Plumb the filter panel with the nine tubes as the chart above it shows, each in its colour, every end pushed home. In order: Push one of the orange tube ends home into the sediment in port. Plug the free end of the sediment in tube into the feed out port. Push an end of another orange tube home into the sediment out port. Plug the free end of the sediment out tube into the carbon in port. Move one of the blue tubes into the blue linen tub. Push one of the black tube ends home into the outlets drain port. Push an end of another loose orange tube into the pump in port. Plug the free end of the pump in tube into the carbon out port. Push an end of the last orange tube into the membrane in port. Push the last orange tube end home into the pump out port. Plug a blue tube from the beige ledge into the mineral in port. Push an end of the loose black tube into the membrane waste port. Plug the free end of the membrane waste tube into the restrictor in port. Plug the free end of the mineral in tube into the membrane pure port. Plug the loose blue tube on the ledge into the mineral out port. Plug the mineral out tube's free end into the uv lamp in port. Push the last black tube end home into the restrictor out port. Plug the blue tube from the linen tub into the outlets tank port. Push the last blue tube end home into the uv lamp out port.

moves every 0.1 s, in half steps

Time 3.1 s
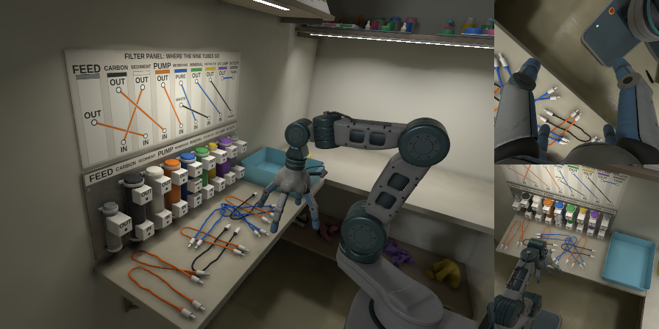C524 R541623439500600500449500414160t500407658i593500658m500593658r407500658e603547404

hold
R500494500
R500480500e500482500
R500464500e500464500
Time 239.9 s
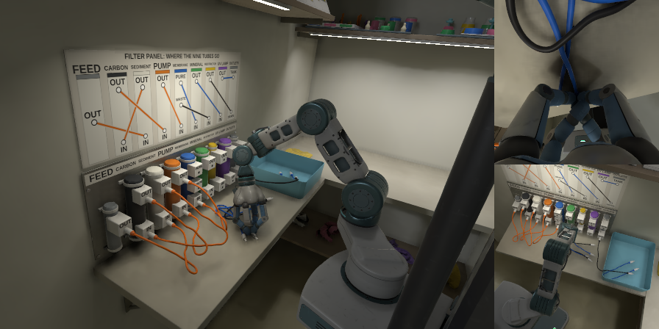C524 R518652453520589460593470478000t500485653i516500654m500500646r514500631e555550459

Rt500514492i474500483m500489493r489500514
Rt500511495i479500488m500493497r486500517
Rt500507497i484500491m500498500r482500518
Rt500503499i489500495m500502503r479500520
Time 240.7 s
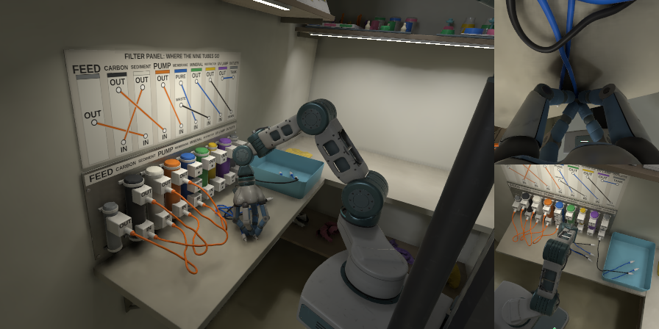C524 R518652454519590460593470478012t500483654i517500654m500514655r489500653e555550459

R506506489504502498500r494500503
R507502485506502499500
R508500486t500500501
R506500492501502498500t500501500i500500499m500501501
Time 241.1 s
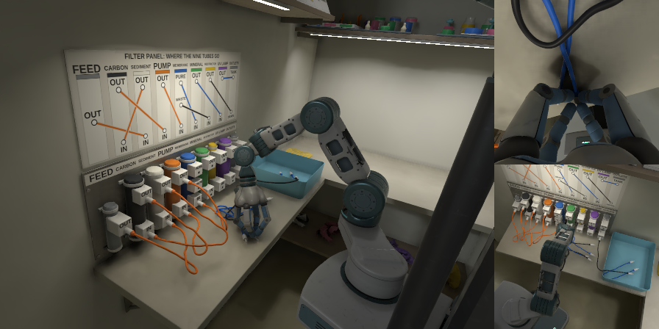C524 R518651451519591463593471476013t500481655i517500655m500513654r486500654e557548457

Rt500500499i502500500m500503501r498500500
Rt500499499i502500500m500504501
R500496500i502500500m500503500
R500486500t500499500
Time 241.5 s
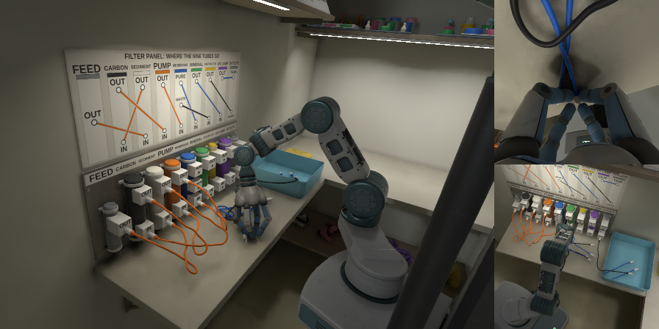C524 R519651451519591462592470475017t500480655i519500655m500516655r484500654e557548456

R500476500503502500500
R500468500509506502500t500498501i502500501m500506501r494500501
R500464500515510504500t500496502m500501501r498500501
R502466501522514504500t500508496i485500493m500484492r515500492
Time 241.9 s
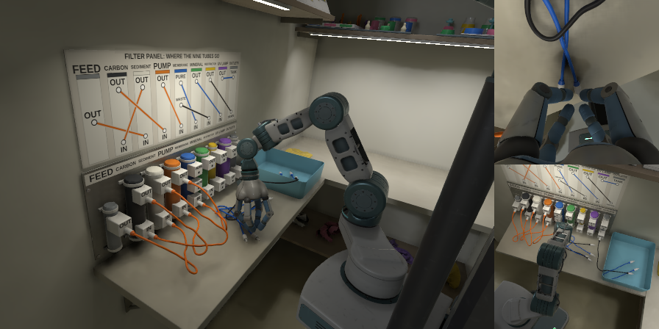C524 R519644452516594469591474468022t500478656i521500655m500519655r482500655e562544453

R502474501522514504500t500500501i498500500m500498499r502500500
R500482500518512504500t500514494i479500489m500480488r520500489
R499490502512508501500t500496503i504500503m500504503r496500503
Rt500509496i486500493m500486493r513500493
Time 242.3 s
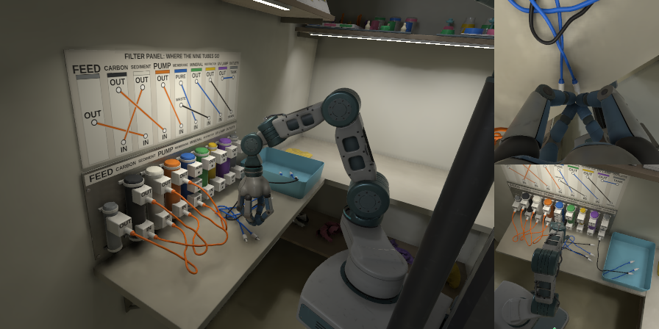C524 R519641452512597479589480458008t500484654i512500652m500512653r489500653e568539447

R500500500t500492504i511500506m500511505r488500505
R500500500500500500500r489500505
Rt500493503i508500504m500506503r493500504
Rt500508496i488500494m500487494r513500494
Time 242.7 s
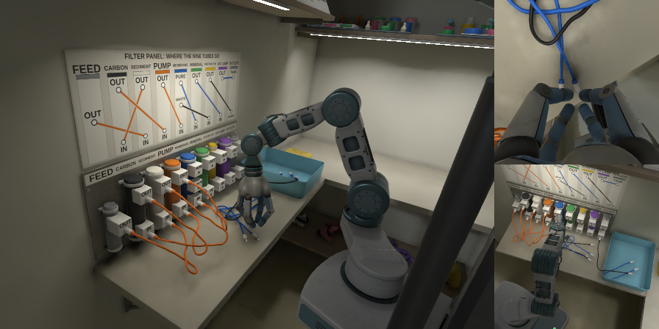C524 R519641452512597479589480458020t500479657i519500656m500519656r481500657e568539447

Rt500503499i495500498m500496498r505500498
Rt500515492i476500486m500478486r523500486
Rt500497501i502500501m500501501r499500501
Rt500509495i484500490m500482490r517500490
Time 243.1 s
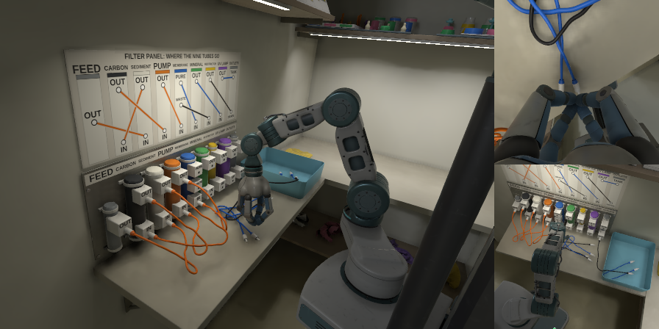C524 R518641452512597479589480458007t500486653i511500653m500512653r490500653e568539447

Rt500492504i508500504m500508504r492500504
Rt500499501i499500500m500500499r501500500
Rt500497502i503500502m500503501r497500501
Rt500508497i489500494m500488494r511500494
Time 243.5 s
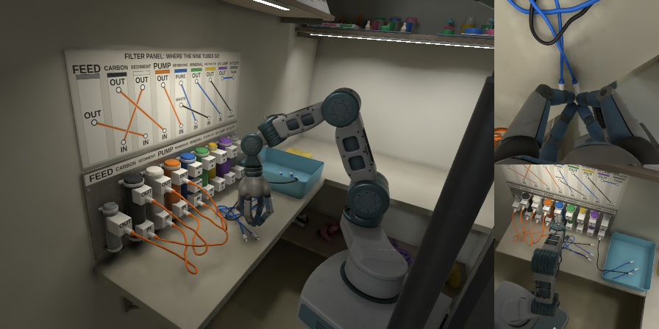C524 R518641452512597479589480458010t500484655i512500654m500514654r489500654e568539447

Rt500517490i475500483m500474483r525500482
Rt500497503i507500504m500506504r492500504
Rt500495503i506500503m500505502r494500503
Rt500494504i510500505m500508504r490500505
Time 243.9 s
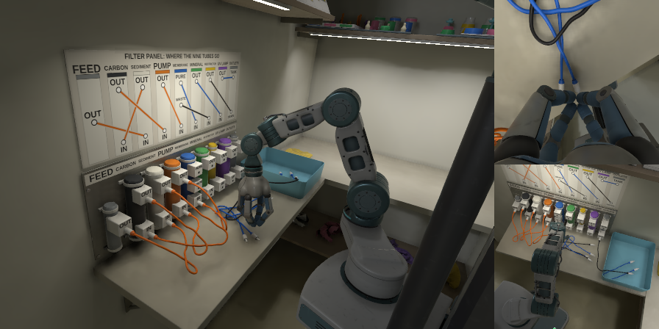C524 R518641452512597479589480458012t500484656i513500655m500515656r486500655e568539447

hold
Rm500503502
hold
R500502500t500497500i503500500m500502500r497500500
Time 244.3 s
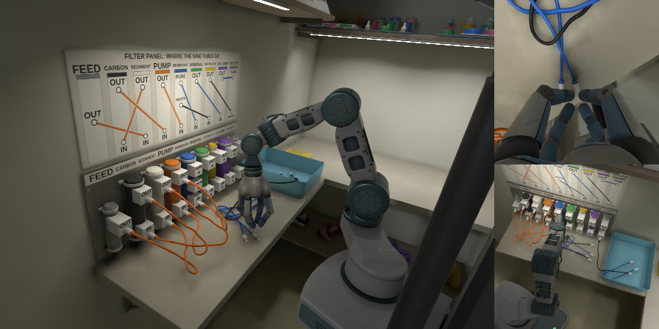C524 R518641452512597479589480458018t500482658i518500658m500519658r482500658e568539447

R501510498496496499500
R502520497490492497500t500498500
R501532496481490495500
R501540496478488496500
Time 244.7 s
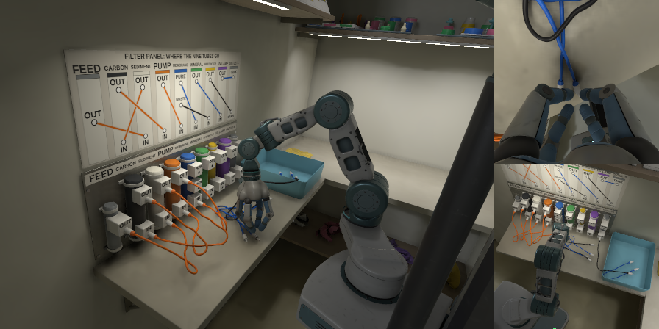C524 R519646451516594470590474466022t500479658i521500657m500520657r479500657e564542450

R501540498482490496500
R501532498491494498500
R500522500
R500512500
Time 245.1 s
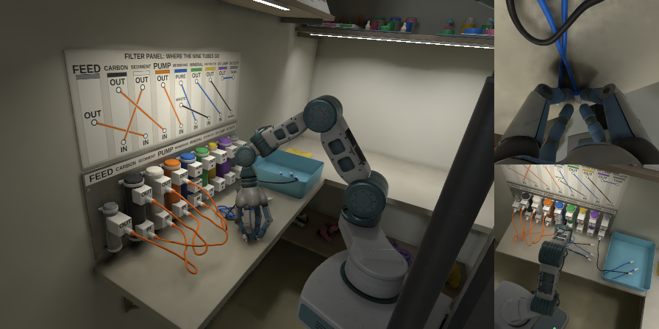C524 R519651451518592466591471471021t500480657i521500657m500520657r479500657e559546455

hold
hold
Rm500495500r505500500
hold
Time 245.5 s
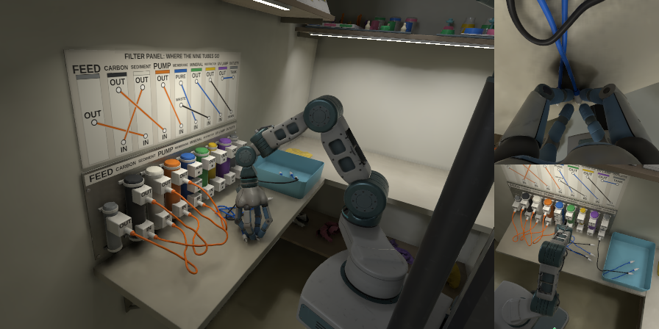C524 R519651451518592466592472471019t500480657i520500657m500519657r481500658e559546454

Rt500504498i494500497m500494497r507500497
Rt500518490i472500484m500475483r526500483
Rt500530480i456500466m500460466r540500466
Rt500533476i452500457m500460461r540500461
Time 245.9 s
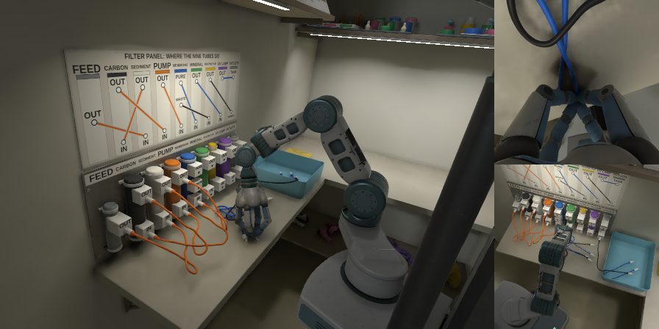C524 R519652451518592466591472471005t500485654i514500654m500509652r492500651e559546455

Rt500529479i456500460m500463465r536500466
Rt500530478i457500460m500463465r535500466
hold
hold
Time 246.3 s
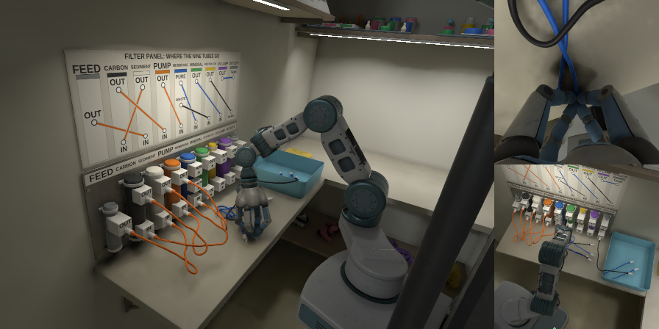C524 R519652451518592466591472471004t500485654i514500654m500509652r493500651e559546455

hold
R500498500
R500490500
R499472502502500501500t500528480i459500463m500465468r533500469
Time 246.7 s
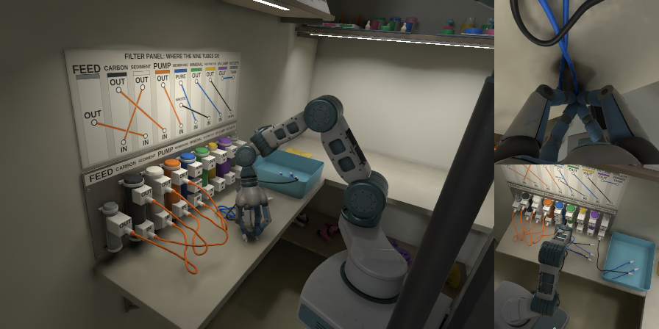C524 R519650451518592466591471471004t500485654i514500654m500509652r493500651e559546454

R496456505503502502500t500524484i464500471m500470475r528500476
R490448513508506509500t500519488i470500478m500476482r522500483
R482452519515508514500t500514493i477500486m500483489r515500490
R478458526519510518500t500512494i480500488m500485491r513500492
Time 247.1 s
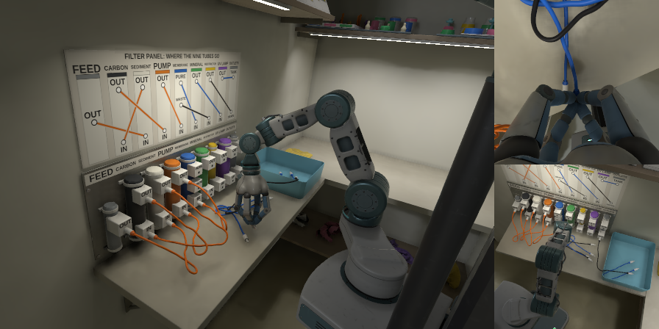C524 R516640454509596473592481465005t500485655i514500655m500510652r492500652e565541451

R474464530522512520500
R473468532521512522500
R474468530521512522500
R473468532523512523500
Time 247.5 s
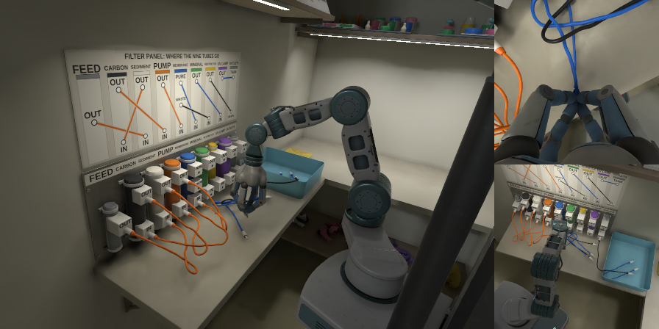C524 R510633461492599488590502456006t500485655i515500655m500510653r492500652e574537446

R474468530523512523500t500514492i477500485m500482488r517500489
R474466530520512523500
R474464530519512525500
R483450522518512526500
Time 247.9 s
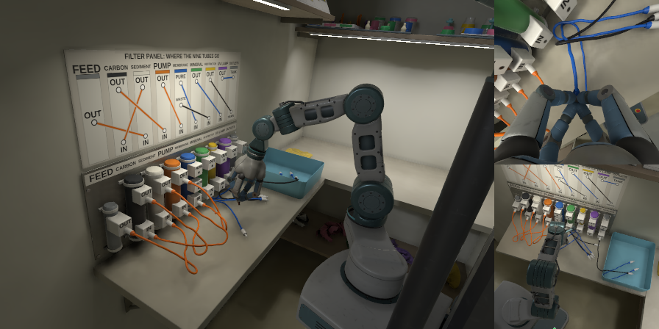C524 R504626468475597504583524450006t500485655i515500655m500510653r492500652e581535442

R491430511513510525500
R502406501509510525500
R509388495505510526500
R514378488502508527500
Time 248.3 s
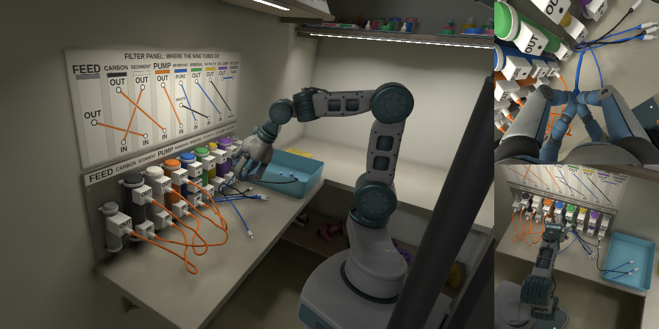C524 R504604468457590512573542446006t500485655i514500655m500510653r492500652e596532436

R517376485502508527500t500518489i472500480m500477483r521500484
R515378487500508526500t500521487i468500476m500473479r526500480
R515378487500506526500t500524484i463500471m500469474r530500475
R515376487500506526500t500527481i460500465m500465469r533500470
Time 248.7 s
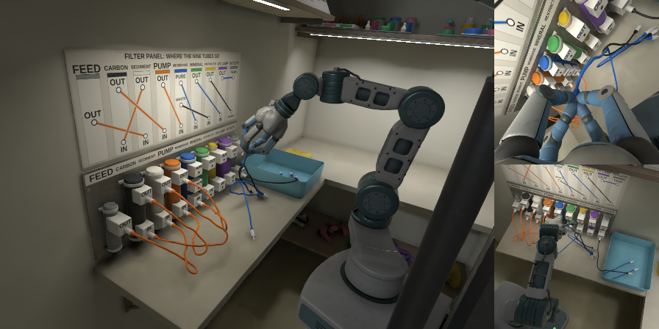C524 R507578465441579515560556443005t500485655i514500655m500509652r493500652e611532430

R514376488499506527500t500530477i457500459m500462464r536500465
R514376488499506527500e537500485
R515378487499506527500
R515382487499506527500t500528480i459500463m500464467r533500469
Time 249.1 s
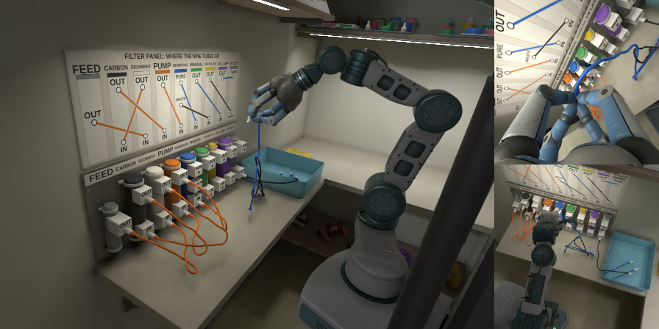C524 R510551463427566518545566440005t500485654i514500655m500509652r493500651e619533427

R511392489499506524500t500524484i464500471m500470475r528500476
R506418492499504517500t500525483i462500468m500468472r530500474
R506446495499502512500
R501474498t500521487i468500476m500473479r524500481
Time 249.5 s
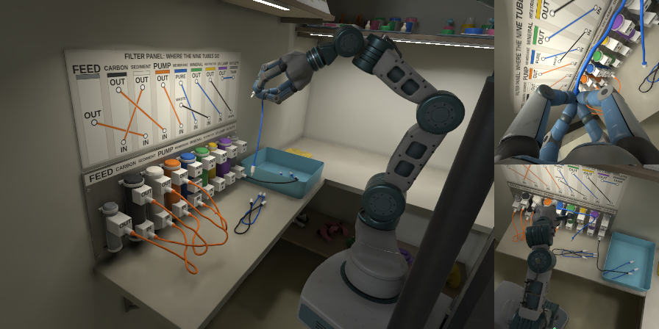C524 R512535461421558520535570438005t500485654i514500655m500509652r493500651e620533425

hold
R500500500
hold
hold
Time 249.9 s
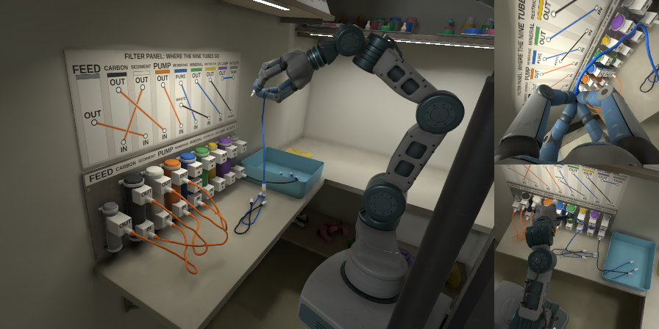C524 R512535461421558519535570438005t500485654i514500655m500509652r493500652e620533425

hold
hold
hold
hold
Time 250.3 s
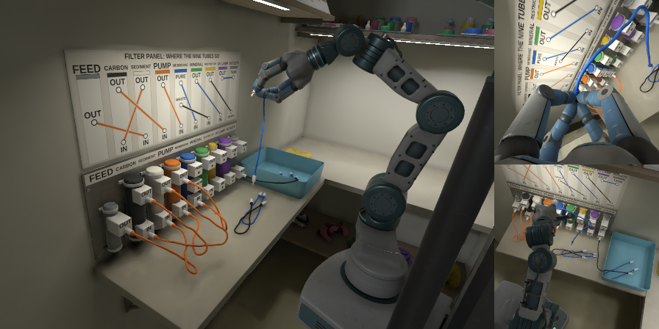C524 R512535461421558519535570438005t500485654i514500655m500509652r493500652e620533425

hold
hold
hold
hold
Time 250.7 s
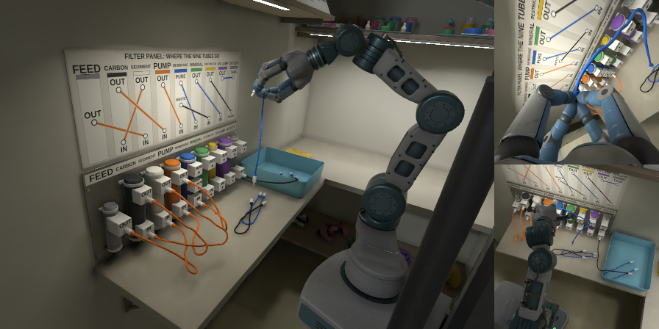C524 R512535461421558519535570438005t500485654i514500655m500509652r493500652e620533425

hold
hold
hold
hold
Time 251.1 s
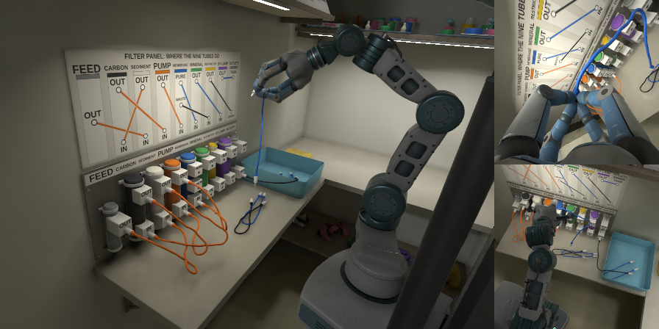C524 R512535461421558519535570438005t500485654i514500655m500509652r493500652e620533425

hold
hold
hold
hold
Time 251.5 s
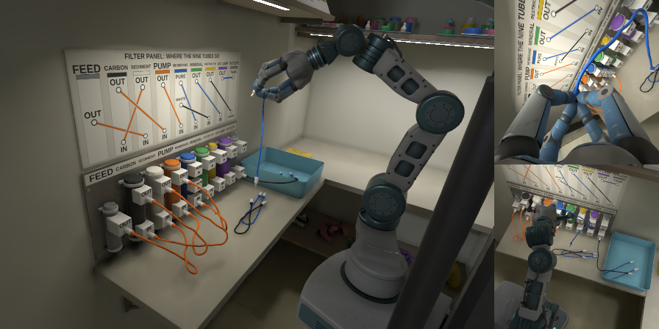C524 R512535461421558519535570438005t500485654i514500655m500509652r493500652e620533425

hold
hold
hold
hold
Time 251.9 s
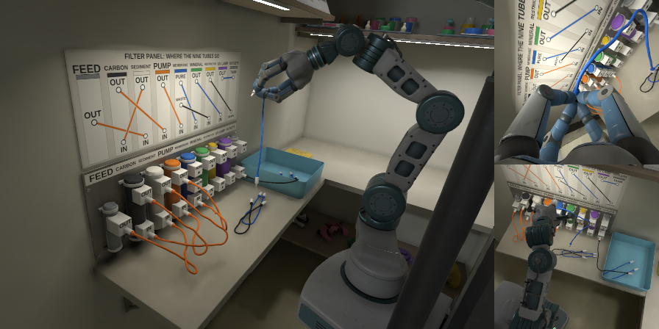C524 R512535461421558519535570438005t500485654i514500655m500509652r493500652e620533425

hold
hold
hold
hold
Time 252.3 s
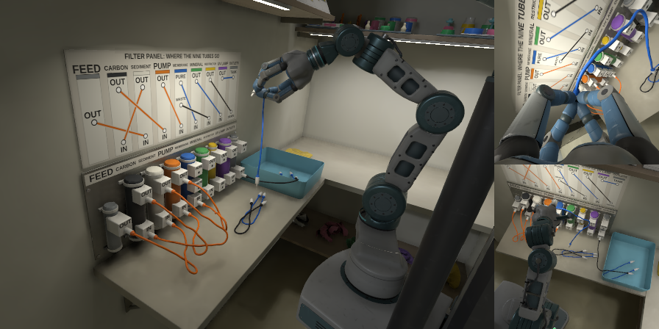C524 R512535461421558519535570438005t500485654i514500655m500509652r493500652e620533425

hold
hold
hold
hold
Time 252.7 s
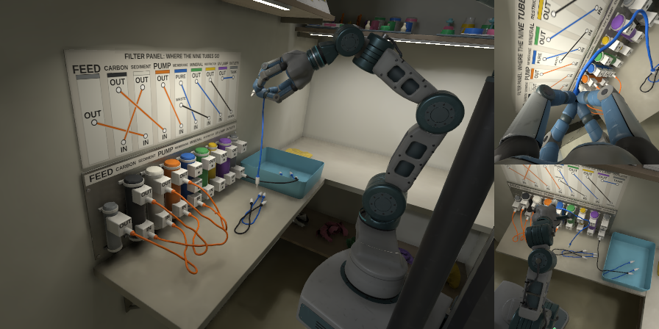C524 R512535461421558519535570438005t500485654i514500655m500509652r493500652e620533425

hold
hold
hold
hold
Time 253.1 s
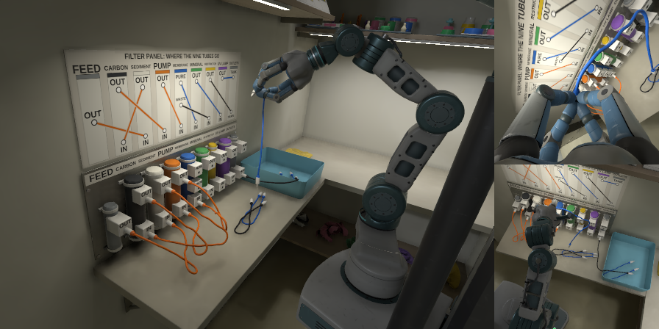C524 R512535461421558519535570438005t500485655i514500655m500509652r493500652e620533425

hold
hold
R505512509493506499500
R511528521483516499500
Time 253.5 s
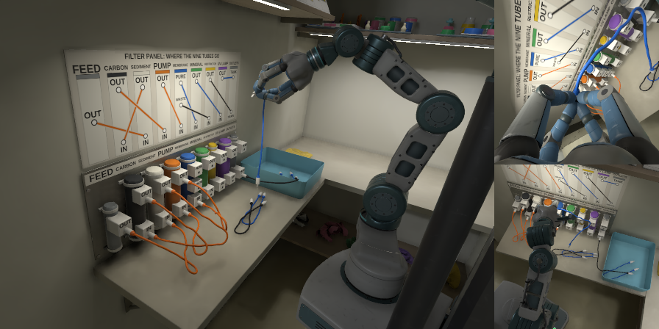C524 R512537462421558520533567434005t500485655i514500655m500509652r493500652e620533425

R523550538468532498500
R532570553458544495500t500524483i464500470m500469474r529500475
R536582561452552496500t500527481i460500465m500465469r532500471
R537586567451558498500t500530477i457500459m500462463r535500465
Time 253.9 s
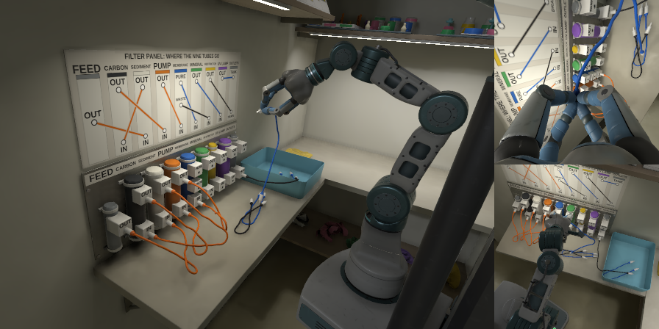C524 R519552474430567525508542410005t500485654i514500655m500509652r493500651e622532423

R538588568454562500500
R539588563457562500500
R538588549456562501500r535500466
R533590533453564502500
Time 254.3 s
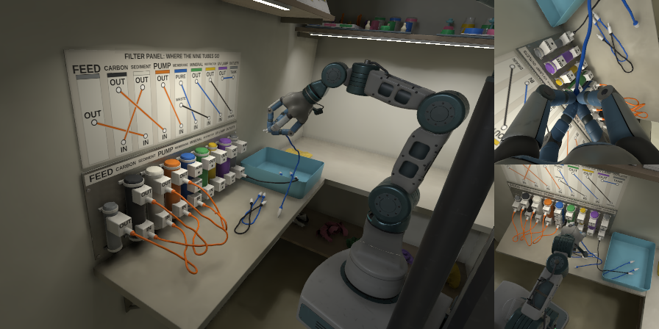C524 R528571486442576530464510407005t500485654i514500655m500509652r493500651e621532422

R527592501452564503500
R521594473449564504500
R519596456446566504500
R514596453448566502500
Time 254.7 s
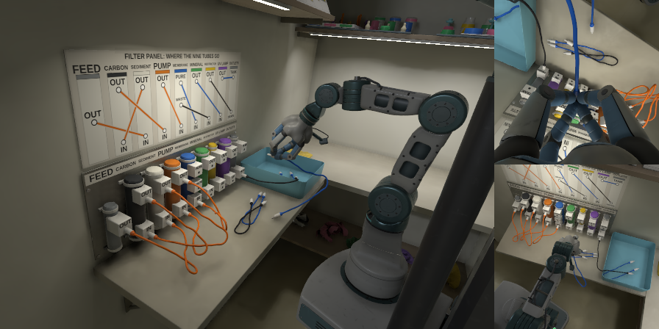C524 R532592480453585524426477437005t500485654i514500655m500509652r493500651e622532423

R501592460456558501500
R481586470466548499500
R449580488478532498500
R421572504490516497500
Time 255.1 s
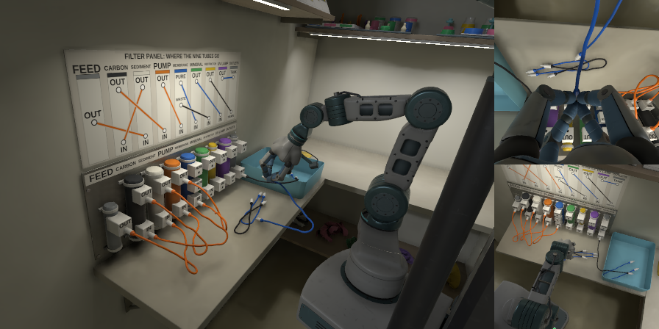C524 R526610475460590519411467468005t500485654i514500655m500509652r493500651e615532428

R403566514498506496500
R397562519501504498500
R395562517501502498500e388520547
R397564519502502497500
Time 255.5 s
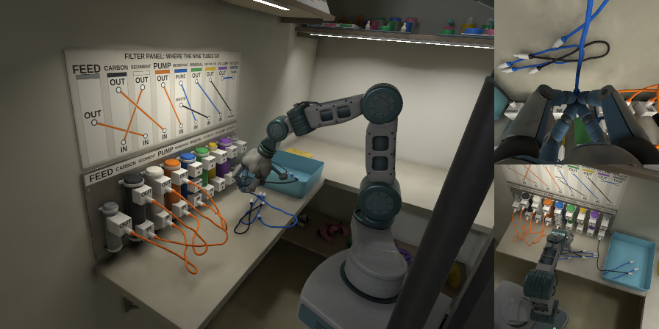C524 R504624479464591519409470471005t500485654i514500655m500509652r493500651e591533439

R408564517
R415558518503502500500
R435542518
R455522518502502501500
